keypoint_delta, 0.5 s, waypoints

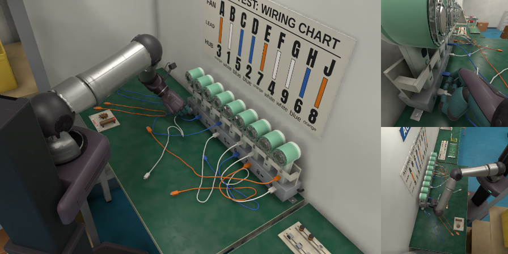R 5 878 1114, 53 80 29, 48 0 -88, 4, tips 16 32 107, 18 58 110, 6 45 63, -10 43 56, -22 42 51. Base. Camera 901, 1 66 75, 100 -1 0

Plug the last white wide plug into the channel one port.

R510499507502499496498499504t503519489i504480485m500500500r500499500l500500500 B500500500
